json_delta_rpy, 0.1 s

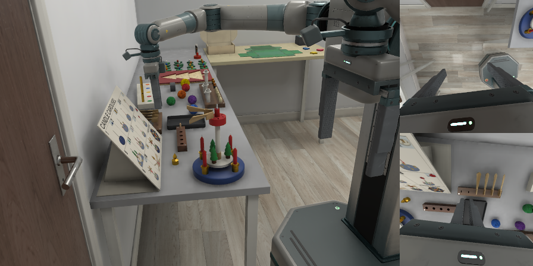R 669 -316 107, -5 1 -100, -20 -98 0, 15. L 414 441 260, 0 0 -100, 0 -100 0, 128. Base. Camera 766 892 541, -18 -89 -42, -97 22 -4

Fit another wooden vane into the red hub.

{"right": {"position": {"x": 2.6, "y": -8.8, "z": -6.7}, "rotation": {"roll": -0.4, "pitch": 0.3, "yaw": 0.5}}}
